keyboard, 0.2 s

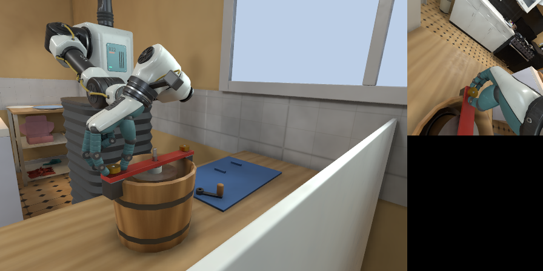R -171 168 416, 0 100 0, -80 0 -60, 21, tips 14 28 125, 24 64 126, 6 64 125, -10 42 56, -22 42 51. Base. Camera 366, 1 23 97, 100 -4 0

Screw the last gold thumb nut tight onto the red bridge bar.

> r1 q17 z4 thumb 0 -7 1 index 0 6 1 middle 0 5 1
